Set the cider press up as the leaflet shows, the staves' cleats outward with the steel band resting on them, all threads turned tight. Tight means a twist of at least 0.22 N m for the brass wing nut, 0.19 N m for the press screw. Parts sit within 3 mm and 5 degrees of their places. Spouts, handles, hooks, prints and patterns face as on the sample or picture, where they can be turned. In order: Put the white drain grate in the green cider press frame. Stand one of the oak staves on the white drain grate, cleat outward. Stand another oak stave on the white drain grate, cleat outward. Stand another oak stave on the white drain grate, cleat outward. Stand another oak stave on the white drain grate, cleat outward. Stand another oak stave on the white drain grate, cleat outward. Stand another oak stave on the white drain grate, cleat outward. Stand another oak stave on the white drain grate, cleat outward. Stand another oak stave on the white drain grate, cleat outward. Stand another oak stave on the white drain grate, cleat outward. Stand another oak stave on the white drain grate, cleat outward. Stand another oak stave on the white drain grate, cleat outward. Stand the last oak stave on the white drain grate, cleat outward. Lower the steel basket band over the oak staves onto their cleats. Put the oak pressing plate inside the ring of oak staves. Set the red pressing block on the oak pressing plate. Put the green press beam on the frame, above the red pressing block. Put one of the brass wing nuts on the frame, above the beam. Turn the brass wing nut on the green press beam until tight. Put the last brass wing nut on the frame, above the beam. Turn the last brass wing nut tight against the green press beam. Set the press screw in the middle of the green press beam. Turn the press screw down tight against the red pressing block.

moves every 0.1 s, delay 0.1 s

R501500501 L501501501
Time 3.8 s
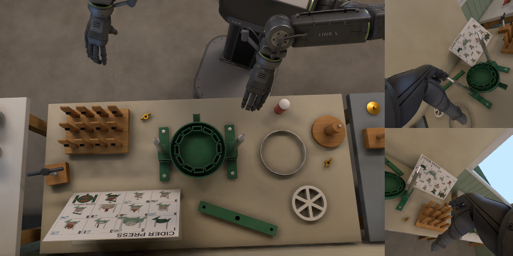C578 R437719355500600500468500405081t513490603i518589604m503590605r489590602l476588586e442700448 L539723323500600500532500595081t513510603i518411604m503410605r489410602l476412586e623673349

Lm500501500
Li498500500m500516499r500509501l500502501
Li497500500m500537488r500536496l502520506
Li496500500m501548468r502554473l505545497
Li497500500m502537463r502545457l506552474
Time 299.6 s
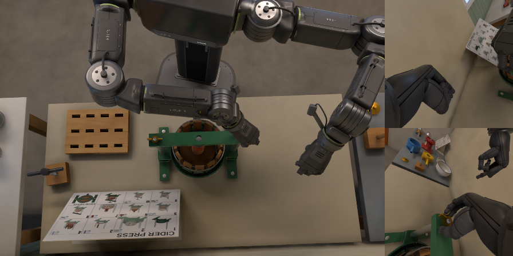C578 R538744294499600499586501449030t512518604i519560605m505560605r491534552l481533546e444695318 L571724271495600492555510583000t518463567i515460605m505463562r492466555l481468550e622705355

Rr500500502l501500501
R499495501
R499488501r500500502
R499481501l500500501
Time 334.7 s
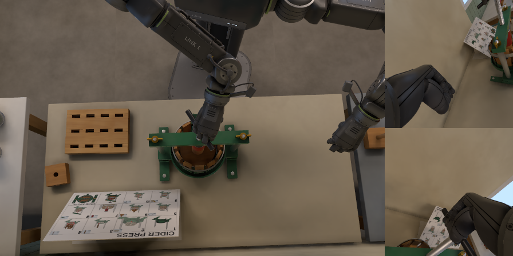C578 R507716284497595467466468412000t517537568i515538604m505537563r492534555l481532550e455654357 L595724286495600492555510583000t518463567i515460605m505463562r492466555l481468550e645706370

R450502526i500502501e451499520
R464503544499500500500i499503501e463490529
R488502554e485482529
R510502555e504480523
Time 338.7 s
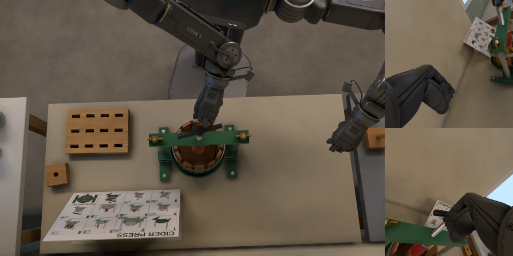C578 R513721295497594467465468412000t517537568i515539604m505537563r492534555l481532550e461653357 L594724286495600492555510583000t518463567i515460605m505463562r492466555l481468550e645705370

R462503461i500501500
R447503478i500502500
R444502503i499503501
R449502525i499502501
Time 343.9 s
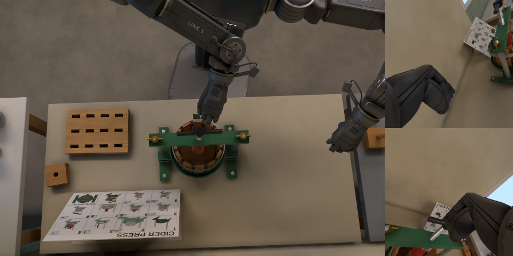C578 R513715299497594467466468412000t517537568i515538604m505537563r492534555l481532550e459649361 L594724286495600492555510583000t518463567i515460605m505463562r492466555l481468550e645705370

R497500503501500500500
R490499510504499499500i500501500
R479497520509499498500i500501500
R465494532517499497500e457493525
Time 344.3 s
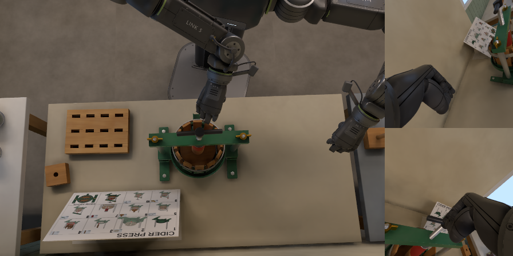C578 R511715301498595470466471411000t517536568i515537604m505537563r492534555l481532550e456649363 L594724286495600492555510583000t518463567i515460605m505463562r492466555l481468550e645705370

R453492543523499496500i500501500e448491537
R448490549527499495500e441496541
R448490550528499495500i500501500e440504539
R455492544524499496500e452506535
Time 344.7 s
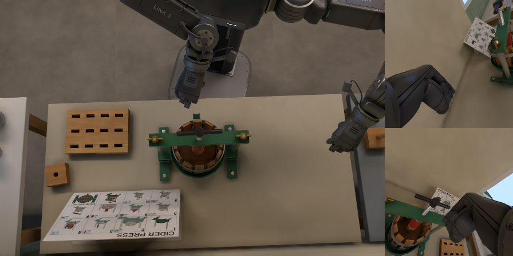C578 R495712316502600496466497406000t517536568i515537603m505537563r492534555l481532550e437647374 L594724286495600492555510583000t518463567i515460605m505463562r492466555l481468550e645706370

R465494534519499497500e468503531
R479497522e483500521
Ri500501500e493499511
R496500505
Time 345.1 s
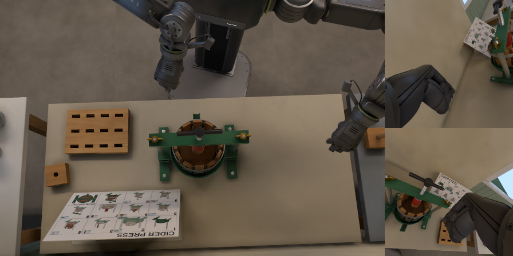C578 R486710325505599512467513407000t517536568i515537603m505537563r492534555l481532550e429648382 L594724286495600492555510583000t518463567i515460605m505463562r492466555l481468550e645706370

hold
R499501501501500500500
hold
hold
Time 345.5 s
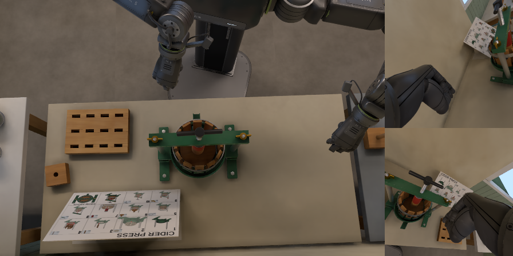C578 R486710325505599513467514407000t517536568i515537603m505537563r492534555l481532550e429648382 L594724286495600492555510583000t518463567i515460605m505463562r492466555l481468550e645706370

hold
Lt500500502i499497501m500500501
Lt499502514i499485503m500500510r500501504l500500501
Lt497516532i500469503m499489529r499499521l501502512
Lt496539534i501461500m498464540r498477543l499491533
Lt496543523i503464497m499451532r498454543l496464539
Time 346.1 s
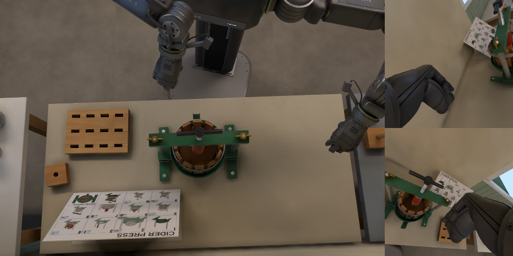C578 R486710325505599513467514407000t517536568i515537603m505537563r492534555l481532550e429648382 L594724286495600492555510583005t516469589i514442608m504460581r491468568l482470557e645706370

Lt498532507i503475496m500462515r499446525l494445524
Lt499517498m500476502r500466506l497457507
Lt500507498r500483498l499476495
Li501497499r500493499l500491496
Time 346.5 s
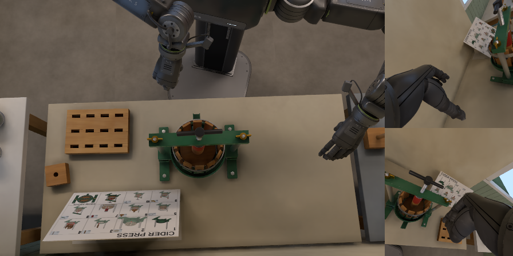C578 R486710325505599513467514407000t517536568i515537603m505537563r492534555l481532550e429648382 L594724286495600492555510583081t513508604i517412605m503414605r490416603l477419589e645706370

Lm500498500l500495497
Rt500501501i499506502
Rt500500511i498517504m500500507r500499503l501500501
Rt498488530i498533504m499508525r499499518l501498510
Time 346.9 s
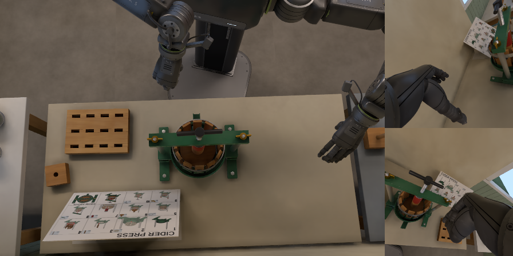C578 R486710325505599513467514407000t517537568i515539604m505537563r492534555l481532550e429648382 L594724286495600492555510583081t513510603i518411604m503410605r490410602l477415587e645706370

Rt496464536i501543501m498532540r498519541l500507531
Rt496454524i503540497m498545535r497547544l496533540
Rt497465508i501524496m499542518r498556528l493555526
Rt499481498i503511497m500527503r500537508l496548506
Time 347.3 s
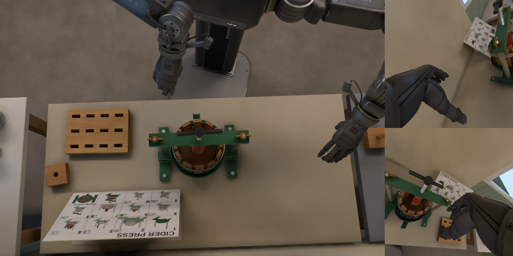C578 R486710325505599513467514407063t513501605i516583606m503570605r490560602l480548588e429648382 L594724286495600492555510583081t513510603i518411604m503410605r490410602l477415587e645706370

Rm500513499r500517498l498527494
Rr500507499l500509495
Rm500503500r500505499
hold
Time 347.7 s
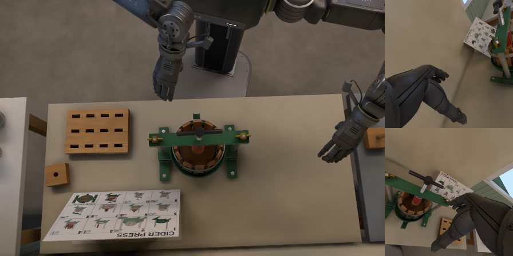C578 R486710325505599513467514407081t513490603i518589604m503589605r489589602l477584588e429648382 L594724286495600492555510583081t513510603i518411604m503410605r490410602l477414587e645706370

hold
hold
hold
hold
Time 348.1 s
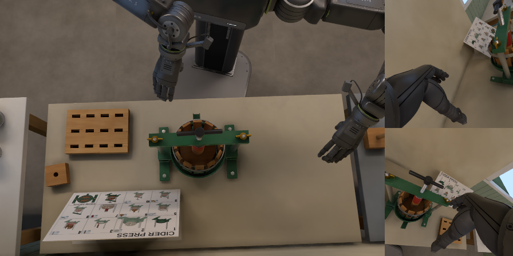C578 R486710325505599513467514407081t513490603i518589604m503590605r490590602l477585587e429648382 L594724286495600492555510583081t513510603i518411604m503410605r490410602l477414587e645706370

hold
hold
hold
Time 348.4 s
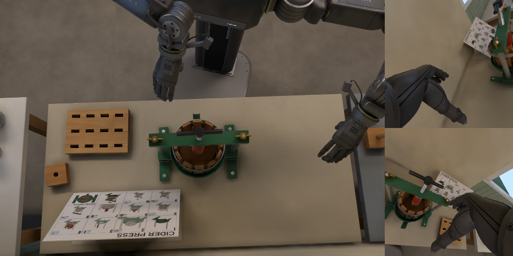C578 R486710325505599513467514407081t513490603i518589604m503590605r490590602l477585587e429648382 L594724286495600492555510583081t513510603i518411604m503410605r490410602l477414587e645706370

hold
hold
hold
hold
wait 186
done
